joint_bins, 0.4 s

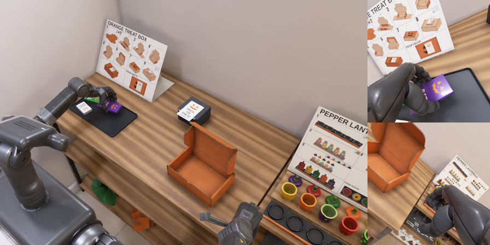R joints 5 123 -28 123 53 -9 62, 416 -412 953, 17 3 -98, 98 13 18, 55, tips 15 12 124, 21 82 125, 4 82 126, -13 82 122, -27 85 109. L joints 41 47 -19 79 47 -65 22, 601 425 856, 9 -18 -98, -97 -24 -5, 51, tips 16 -10 124, 21 -76 126, 4 -76 125, -13 -76 121, -27 -73 110. Torso joints 261. Base. Camera -78 -559 1958, 53 42 -74, 61 -79 -1

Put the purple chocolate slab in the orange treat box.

128 128 128 128 128 128 128 146 128 128 128 128 128 128 128 128 128 128 128 128 128 128 128 130 128 128 129 128 125 128 97 128 128 128 128 128 128 128 128 128 128 128 128 128 128 128 128 128 128 128
